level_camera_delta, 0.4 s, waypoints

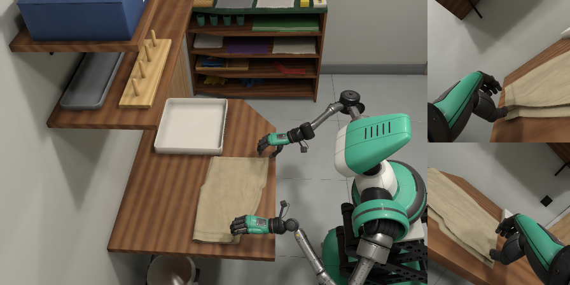R 136 1479 1359, -47 88 -1, -88 -47 1, 40, tips 15 19 124, 21 74 125, 4 74 125, -12 75 122, -28 77 109. L -7 1483 958, -66 75 9, 75 66 -7, 40, tips 15 -19 124, 21 -74 125, 4 -74 125, -12 -75 121, -27 -77 109. Base. Camera 1552, -5 71 70, 100 7 0

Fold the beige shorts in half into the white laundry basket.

R511443498500500492500t500499500m500500500r500499501l500500500 L523443495499500491499t500500500i500500500m500500500r500500500l500500500 B500500500
